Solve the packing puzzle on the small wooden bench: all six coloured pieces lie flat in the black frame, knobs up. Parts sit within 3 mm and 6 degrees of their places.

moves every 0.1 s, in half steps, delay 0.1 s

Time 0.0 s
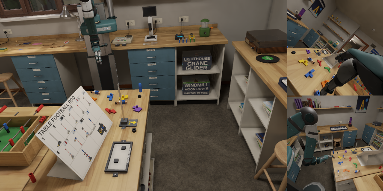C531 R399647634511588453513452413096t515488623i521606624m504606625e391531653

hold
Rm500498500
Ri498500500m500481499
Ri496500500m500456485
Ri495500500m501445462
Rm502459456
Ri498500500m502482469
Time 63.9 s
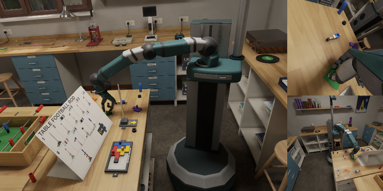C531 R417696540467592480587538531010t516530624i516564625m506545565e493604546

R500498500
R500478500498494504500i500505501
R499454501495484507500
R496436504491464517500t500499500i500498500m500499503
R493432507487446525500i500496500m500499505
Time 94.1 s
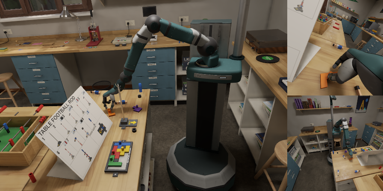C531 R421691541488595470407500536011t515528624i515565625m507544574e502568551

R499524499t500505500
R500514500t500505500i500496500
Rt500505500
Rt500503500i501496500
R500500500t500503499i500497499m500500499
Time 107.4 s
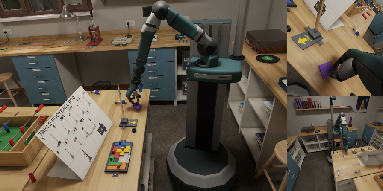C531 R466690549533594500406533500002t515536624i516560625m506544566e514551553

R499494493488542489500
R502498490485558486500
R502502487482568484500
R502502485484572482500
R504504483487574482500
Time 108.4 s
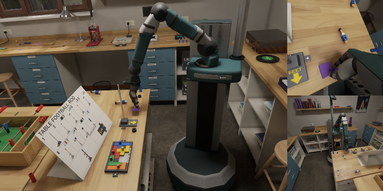C531 R467690539521581444467559573002t515536624i516560625m506544566e512553551

R507512481504566483500
R505520482504554486500
R503528489503534492500
R502528496t500504499i501494498m500500499
R500518500t500502500i500499500
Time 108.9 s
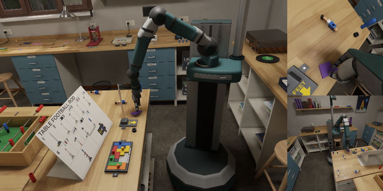C531 R468694535503580441511559580003t515534625i516558625m506544566e510557547

R500510500500500500500t501503499i500504501m500500501
Rt501502498i499508501m500500501
Rt501501498i499510501
hold
Ri499510502
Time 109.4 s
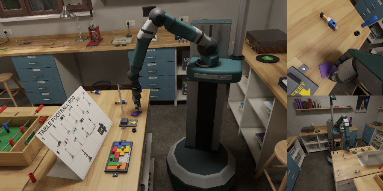C531 R468696534502581441511559580008t515528624i517559624m506544566e508559546

Ri499508502
Rt501502500i499509502
Ri499510502
R499498501
R499484501498492504500i498511502
R500472500497480508500i498511502
R500472500496462517500t500499500i499506501
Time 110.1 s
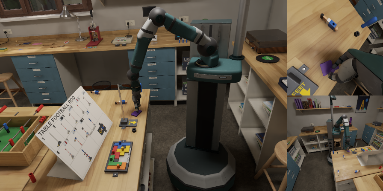C531 R467695535503580441509559580010t516531624i516566625m506544566e509557547

R497480500497444524500t499498500i500496500m500499503
R497490500500432530500i500494499m500499505
R496494498504428531500i500494499m500501504
R497496497508430533500m500501504
R499496496511430533500m500500502
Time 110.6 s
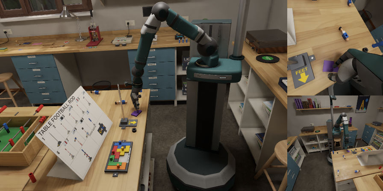C531 R467690535515582445457556571011t515529624i515567625m506544570e513552548

R500496494515430532500m500500502
R499496493518432532500i500499500m500500502
R500496492521434532500m500500502
R503498492525434534500
R505498490527436533500m500500501
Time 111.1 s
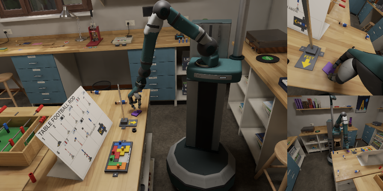C531 R467690534517594469410527534011t515529624i515565625m506544573e515550547

R505500490528442531500
R503502492523456525500
R503506494518470516500
R503506497510484508500
hold
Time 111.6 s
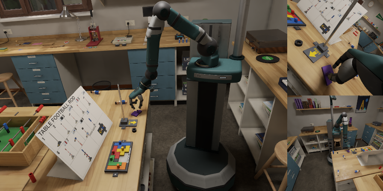C531 R467690534501600496400501492010t515529624i515565625m506544574e514551545

hold
hold
hold
R500506497506492500500
R502516496513482502500t500504500i500495500
R501526499510484502500
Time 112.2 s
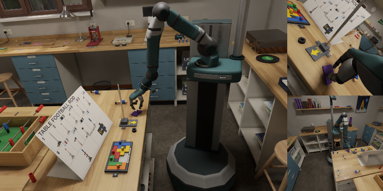C531 R467691533500600500401500486010t515529624i515565625m506544574e514552544

R501530499506492500500i500495500
R500520500t500503500i501495500
Rt500503500i501495500
Rt500503500i501495500
R500500500499502501500t500502500i500497499
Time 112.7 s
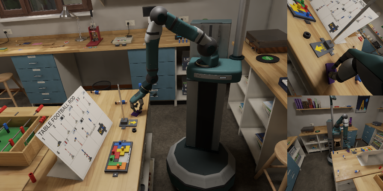C531 R468696533500600504402500480003t515533624i516558626m506544574e510556543

R501502501494508500500t500502499i500497498m500500498
R500502503487518498500m500500497
R498500504480528499500m500500497
R500500506476534497500m500500497
R501500504477532499500
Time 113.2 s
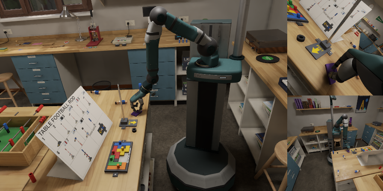C531 R468696534500600493400499495003t515533624i516558625m506544571e510557544

R501500504484524501500
R501492501493508501500
R500484500503494500500
R500478497513482499500
R499478496518474500500
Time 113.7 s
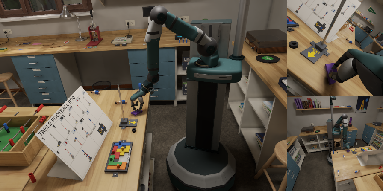C531 R468694534499599486400500505003t515533624i516558625m506544570e511556545

R500486497514480501500
hold
hold
hold
R499476499
